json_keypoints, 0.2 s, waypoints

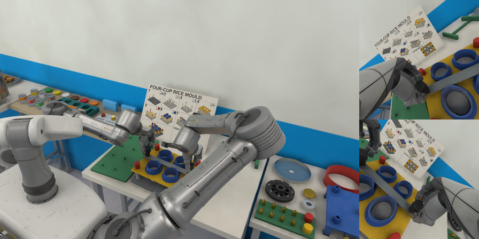R 603 -112 141, 0 -1 -100, 99 16 0, 34, tips 14 26 134, 26 75 135, 6 77 135, -11 43 71. L 603 113 140, -1 -1 -100, -99 -15 1, 33, tips 14 -26 134, 26 -75 135, 6 -75 135, -11 -43 71. Base. Camera -171 -496 893, 74 42 -52, 51 -86 3
{"right": {"points": [603.0, -110.3, 260.5, 576.5, -115.9, 140.5, 629.7, -107.3, 140.5], "thumb": [14.5, 25.6, 134.0], "index": [25.8, 74.8, 135.4], "middle": [6.3, 76.7, 135.0], "ring": [-10.7, 43.5, 70.9]}, "left": {"points": [603.8, 114.5, 259.9, 577.0, 109.5, 140.1, 629.3, 117.4, 139.7], "thumb": [14.5, -25.7, 134.1], "index": [26.0, -75.2, 135.3], "middle": [6.4, -74.5, 135.4], "ring": [-11.1, -43.4, 71.2]}, "base": [0.0, 0.0, 0.000]}

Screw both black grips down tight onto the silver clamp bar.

{"right": {"points": [603.9, -111.5, 261.0, 580.7, -115.7, 141.0, 626.6, -107.0, 140.9], "thumb": [14.7, 26.2, 134.1], "index": [26.0, 73.9, 135.6], "middle": [7.3, 69.0, 135.2], "ring": [-10.7, 43.7, 70.3]}, "left": {"points": [603.7, 112.7, 260.0, 586.2, 109.3, 140.1, 619.9, 115.7, 139.9], "thumb": [14.6, -25.2, 134.1], "index": [26.0, -67.4, 135.4], "middle": [7.4, -72.1, 135.6], "ring": [-11.1, -43.4, 71.3]}}
